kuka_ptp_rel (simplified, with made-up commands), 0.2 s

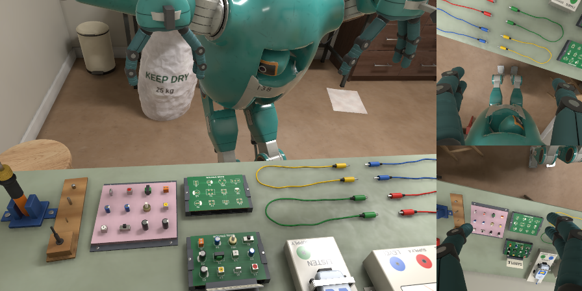R joints -61 100 121 119 -60 109 130, 311 -389 261, 0 0 -100, 0 100 0, 111, tips 0 -65 146, 12 63 147, -12 63 147. L joints 150 46 -82 89 -56 98 -12, 439 -2 297, 0 0 -100, 0 -100 0, 126, tips 0 75 145, 12 -74 147, -12 -74 147. Torso joints 362. Camera 815 -505 547, -67 32 -68, 37 93 7

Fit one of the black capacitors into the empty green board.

R: PTP_REL {A1 1.93, A2 0.95, A3 -2.28, A4 -1.13, A5 -0.88, A6 0.20, A7 -0.64}
R: GRIP(96.4)
R: SET_thumb({thumb_x 0.0, thumb_y 3.7, thumb_z -0.3})
R: SET_index({index_x 0.0, index_y -7.4, index_z -0.3})
R: SET_middle({middle_x 0.0, middle_y -7.4, middle_z -0.3})
